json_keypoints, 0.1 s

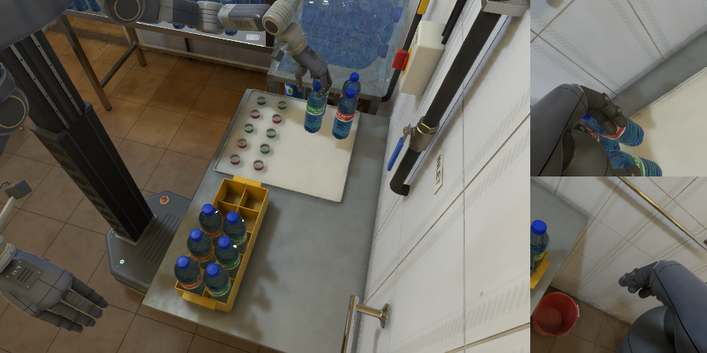R 400 -430 358, 0 0 -100, 100 0 0, 96, tips 15 -12 123, 21 106 124, 4 106 125, -13 107 122, -28 104 102. L 582 352 249, 0 -1 -100, -99 -12 0, 43, tips 15 -18 124, 23 -76 125, 6 -76 125, -10 -40 66, -21 -39 59. Base. Camera 790 -457 995, -23 51 -83, 92 40 -1
{"right": {"points": [400.1, -429.9, 478.3, 341.8, -429.7, 358.4, 457.8, -429.7, 358.2], "thumb": [14.9, -12.0, 123.1], "index": [21.1, 105.6, 124.2], "middle": [3.9, 106.3, 125.3], "ring": [-12.5, 106.7, 121.6], "little": [-28.1, 104.4, 102.2]}, "left": {"points": [581.9, 353.2, 368.6, 550.1, 348.5, 248.8, 612.9, 356.0, 248.5], "thumb": [15.5, -17.6, 124.4], "index": [23.4, -76.0, 125.4], "middle": [6.1, -75.6, 125.5], "ring": [-9.7, -40.3, 66.3], "little": [-20.9, -39.0, 59.2]}, "base": [0.0, 0.0, 0.000]}

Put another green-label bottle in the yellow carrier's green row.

{"right": {"points": [400.0, -429.7, 478.1, 341.9, -429.6, 358.2, 457.9, -429.6, 358.0]}, "left": {"points": [584.9, 395.3, 367.0, 553.6, 389.1, 247.1, 615.4, 401.5, 246.9], "thumb": [15.3, -17.0, 124.4], "index": [23.3, -76.0, 125.4], "middle": [6.1, -75.7, 125.5], "little": [-20.6, -39.1, 59.4]}, "base": [0.0, -0.1, 0.000]}
